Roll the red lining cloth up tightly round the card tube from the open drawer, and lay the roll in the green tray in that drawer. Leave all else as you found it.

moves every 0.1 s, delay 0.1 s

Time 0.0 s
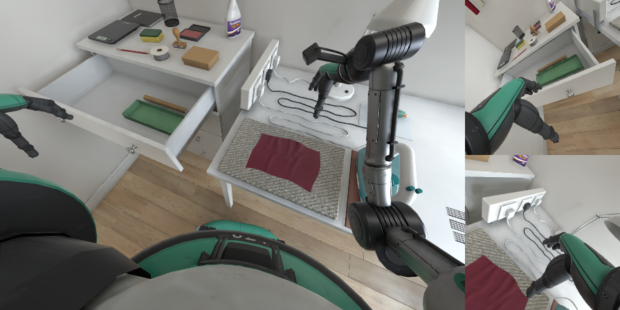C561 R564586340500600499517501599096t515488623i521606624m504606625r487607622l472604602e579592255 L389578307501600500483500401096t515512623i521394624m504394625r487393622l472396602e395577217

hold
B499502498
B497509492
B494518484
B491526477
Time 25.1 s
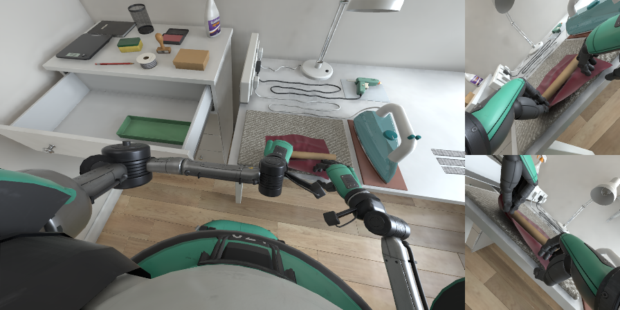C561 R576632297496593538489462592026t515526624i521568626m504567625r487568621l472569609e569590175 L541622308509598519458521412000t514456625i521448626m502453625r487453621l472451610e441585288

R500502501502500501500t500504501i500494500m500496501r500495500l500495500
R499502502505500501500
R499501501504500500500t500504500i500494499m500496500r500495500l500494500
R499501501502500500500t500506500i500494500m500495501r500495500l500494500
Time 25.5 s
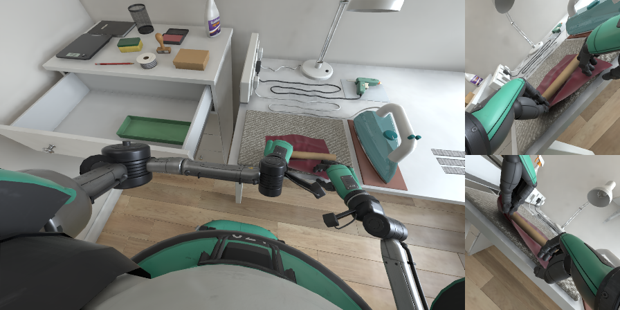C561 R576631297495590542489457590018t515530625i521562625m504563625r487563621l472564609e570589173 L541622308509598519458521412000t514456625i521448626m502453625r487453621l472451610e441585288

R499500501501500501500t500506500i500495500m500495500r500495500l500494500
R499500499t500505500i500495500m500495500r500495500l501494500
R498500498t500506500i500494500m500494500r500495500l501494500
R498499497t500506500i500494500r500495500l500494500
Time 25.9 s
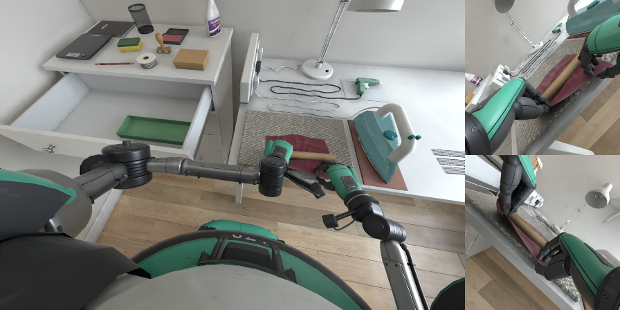C561 R575631297495590544490456589007t515536625i521557626m504560626r487557622l473557609e570588173 L541622307509598519458521412000t514456625i521448626m502453625r487453621l472451610e441585288

Rt500506500i500493500m500493499r500495500l500494500
Rt500506500i500492499m500492499r500495500l500494500
Rt500506500i500493498m500493499r500495500
Rt500507499m500497499r500495500
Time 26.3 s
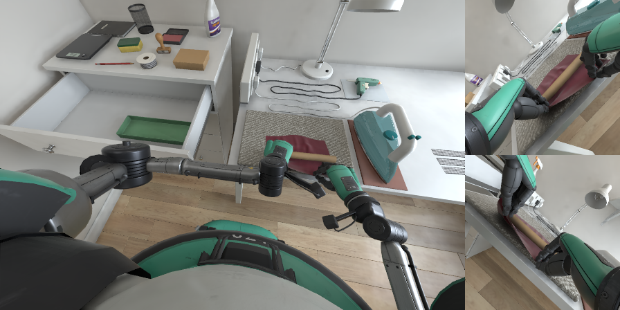C561 R575630297495590544490456589000t515540626i522551626m504555627r487551622l472549610e570588172 L541622308509598519458521412000t514456625i521448626m502453625r487453621l472451610e441585288

Rt501510496i499493497m500494497
Rt503522492i498490496m501489496
Rt505532486i497485493m501486494
R500499500498500500500t506534485i498484492
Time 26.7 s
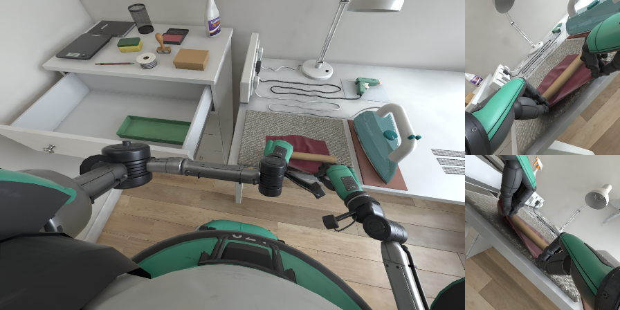C561 R575630297495590544490456589000t512544625i521547624m503554627r487547622l472549610e570588172 L541622308509598519458521412000t514456625i521448626m502453625r487453621l472451610e441585288

R500496502494500499500
R501492505492500499500m502486493
R502488507490500499500e505511516
R503486508488500499500e514512521
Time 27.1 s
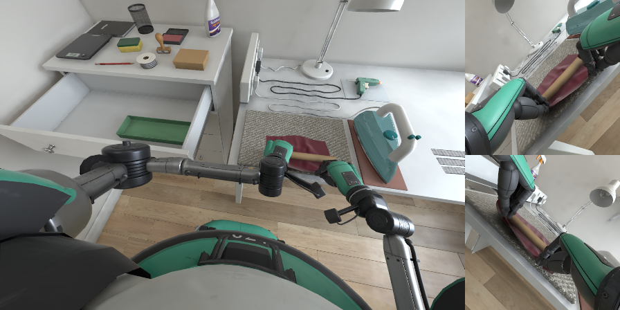C561 R575627298496594534489466593000t511548624i521547624m502555628r487547622l472549610e569592177 L541622307509598519458521412000t514456625i521448626m502453625r487453621l472451610e441585288

R503485509487500499500
R503489507490500499500
hold
R500498500
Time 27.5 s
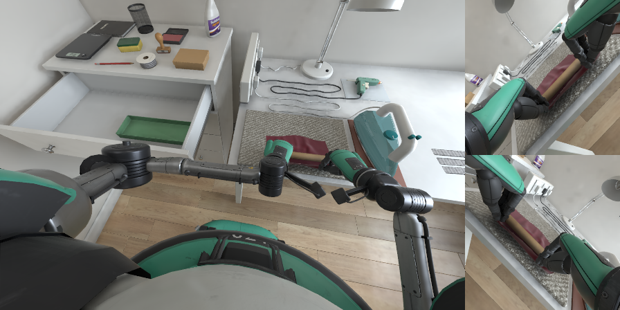C561 R576623300497598520488479597000t511549623i521547624m502555628r487547622l472549610e574596185 L541622307509598519458521412000t514456625i521448626m502453625r487453621l472451610e441585288

hold
R500500500
hold
hold
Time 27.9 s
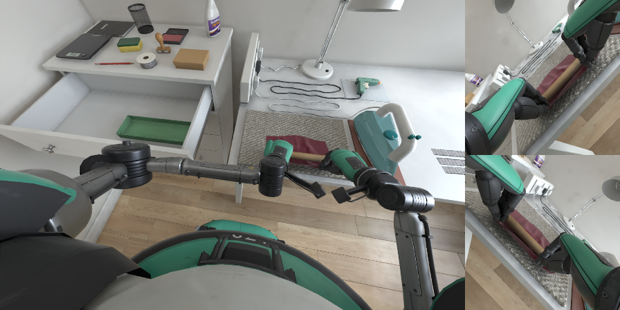C561 R576623301497598521488479597000t511549623i521547624m502555628r487547622l472549610e574596186 L541622307509598519458521412000t514456625i521448626m502453625r487453621l472451610e441585288

hold
hold
R502498509493500499500 L501498509494499503500
R503496519486500498500 L503496518487499506500e511490511
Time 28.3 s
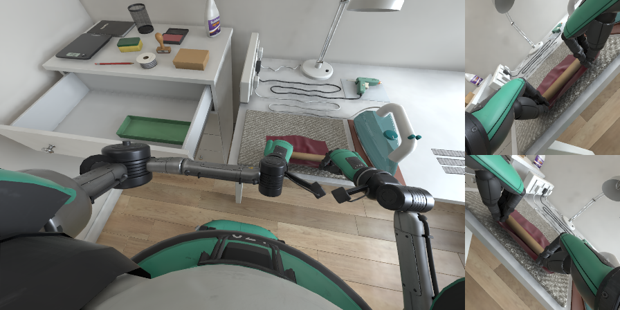C561 R577623302498599517488483598000t511549623i521547624m502555628r487547622l472549610e575597190 L541622309507599516458517411000t514456625i521448626m502453625r487453621l472451610e442584289

R505495524484500499500 L505496522485500507500
R505496523484500500500 L504496522485500506500
R504496521484500501500 L503496520485500504500
R503496521485500501500 L503497520485500502500
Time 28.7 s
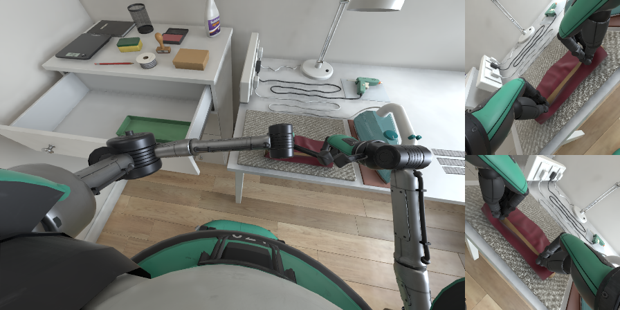C561 R579621310498600492488508599000t511550623i521547624m502555628r487547622l472549610e583601212 L542620317498600493458493410000t514456625i521448626m502453625r487453621l472451610e447580293

R503498520487500502500 L503498520486500502500
R503499520488500502500 L503499520488500502500
R503500518489500502500 L503500518489500501500
R502501515491500502500 L502501515491500501500
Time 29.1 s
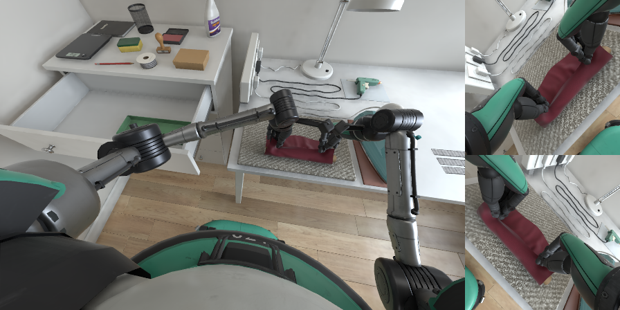C561 R580621318496597475488524596000t511550623i521547624m502555628r487547622l472549610e586599227 L544620324495597475458476412000t514456625i521448626m502453625r487453621l472451610e452577295

R501501512493500501500 L501501512493500501500
R501501509494500501500 L501502509494500501500
R501501505 L501501505
R500500502499500500500 L500500502
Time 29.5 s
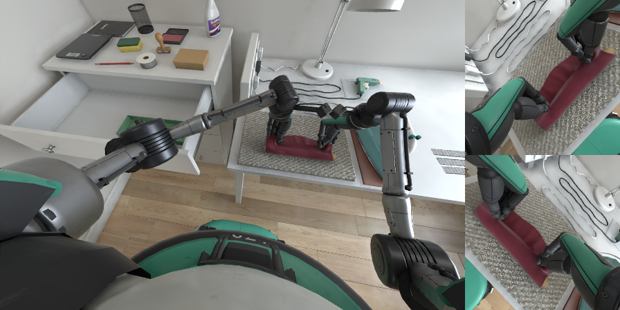C561 R581621322494593465487534593000t511551623i520546624m502556628r487547622l472549610e587597238 L544621329494593465458466416000t514455625i521448626m502453625r487453621l472451610e456575296

hold
L499499500500500500500
hold
L500500500
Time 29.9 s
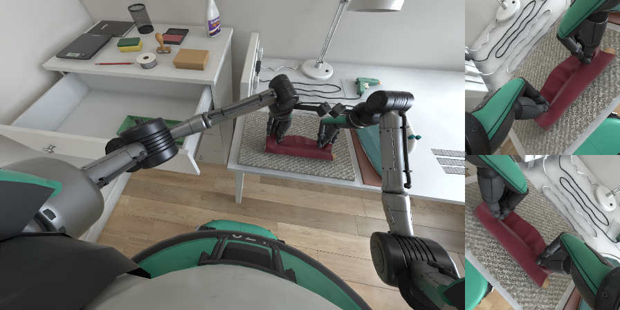C561 R581621322494593464487535593000t511551623i520546624m502556628r487547622l472549610e587596239 L544620329494593465458466416000t514455625i521448626m502453625r487453621l472451610e457575296

R500500501t507522489i499487494m503487493r500501500l500502500 L501500501t504474488i499517493m502506497r500497501l499497500
R501501503t505504497i500500499m502498496r500507500l499507501 L501501503t502496497i500500499m501490500r499488502l496487502
R501501506t504482502i501515501m502507496r500518501l498518501 L501501506t501524501i502477501m500471502r499471502l498470502
R501501507501500500500t504475502i501520501m502513498r499520500l499520500 L501501507501500500500t503532501i501470500m501469501r499468501l501467500
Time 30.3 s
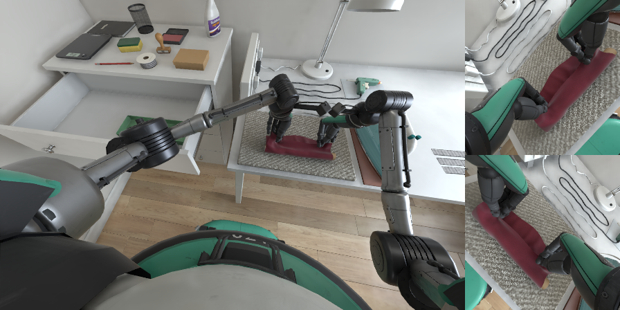C561 R581622324494593464487535593000t511550622i521548624m503559627r487555622l471556610e587596240 L545621330494593465458466416001t514458624i520443626m502441626r486440623l469437612e458575296

R501501507502500500500t505474502i501518502m501512498r500514500l501513499 L501501507502500500500t502531500i501474499m502478499r501479499l503476498
R501501507504500499500t503482501i500513501r501508499l501506499 L501501508504500499500t500520499i501485498m502487498r502491498
R501499508507500499500t500493500m500503500l501504499 L501499508507500498500i501494499m501492499r501493498l501496499
R501497507509500498500 L500496507510500498500m500495500l501498499e493498502
